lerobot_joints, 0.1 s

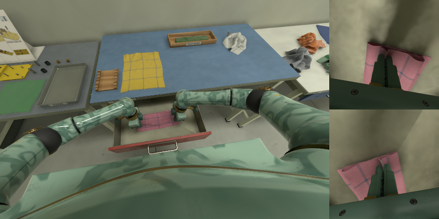R joints 55 31 -93 87 84 -73 -9, 381 -122 745, -9 14 -99, -100 -1 8, 2. L joints 46 28 -80 86 81 -83 -8, 377 105 744, -10 -14 -99, 100 -1 -10, 2. Torso joints 382. Base. Camera 115 -10 1399, 47 -7 -88, -15 -99 0
{"right_j1.pos": 55.2, "right_j2.pos": 30.6, "right_j3.pos": -93.1, "right_j4.pos": 87.3, "right_j5.pos": 83.7, "right_j6.pos": -72.9, "right_j7.pos": -8.7, "right_grip.pos": 2, "left_j1.pos": 46.1, "left_j2.pos": 27.6, "left_j3.pos": -79.9, "left_j4.pos": 86.4, "left_j5.pos": 80.6, "left_j6.pos": -83.2, "left_j7.pos": -8.2, "left_grip.pos": 2, "t1.pos": 381.6, "forward.pos": 0.0, "left.pos": 0.0, "turn_left.pos": 0.0}

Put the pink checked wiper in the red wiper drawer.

{"right_j1.pos": 54.3, "right_j2.pos": 31.7, "right_j3.pos": -93.2, "right_j4.pos": 90.0, "right_j5.pos": 76.8, "right_j6.pos": -70.5, "right_j7.pos": -6.1, "right_grip.pos": 0, "left_j1.pos": 45.0, "left_j2.pos": 28.7, "left_j3.pos": -80.2, "left_j4.pos": 89.3, "left_j5.pos": 74.1, "left_j6.pos": -80.8, "left_j7.pos": -6.1, "left_grip.pos": 0, "t1.pos": 381.6, "forward.pos": 0.0, "left.pos": 0.1, "turn_left.pos": 0.0}
